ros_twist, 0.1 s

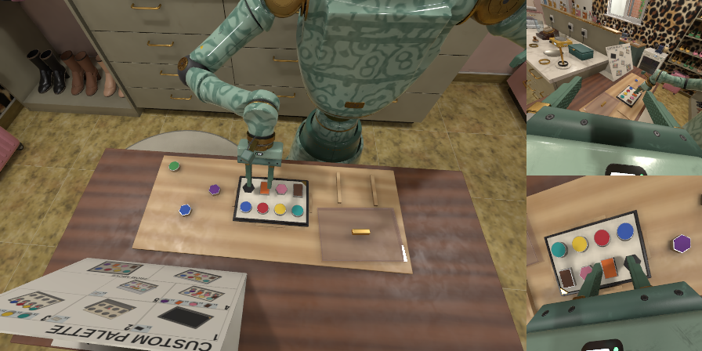R 442 -276 860, 40 -2 -91, -3 -100 0, 45. L 402 208 1197, 54 -81 -21, -83 -55 -2, 110. Base. Camera 782 -223 1484, -50 -6 -86, -9 100 -2

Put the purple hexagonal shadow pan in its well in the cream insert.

right_twist: {linear: {x: 0.021, y: -0.217, z: 0.000}, angular: {x: 0.05, y: 0.01, z: -0.23}}
right_gripper: {position: 0.045}
left_twist: {linear: {x: 0.000, y: 0.000, z: 0.000}, angular: {x: 0.00, y: 0.00, z: 0.00}}
left_gripper: {position: 0.110}
cmd_vel: {linear: {x: 0.000, y: 0.000}, angular: {z: 0.00}}
